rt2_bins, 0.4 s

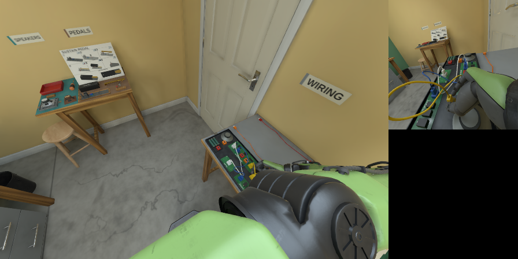R 170 -433 38, 4 72 -69, 100 -9 -4, 10, tips 17 30 124, 16 64 125, 7 45 62, -10 44 56. Base. Head -29 52. Camera 116 -37 722, 55 -30 -78, -48 -88 0

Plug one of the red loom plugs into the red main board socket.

0 128 121 138 134 128 133 223 127 127 128 128 129 128 128 127 134 128 126 135 128 128 128 128 128
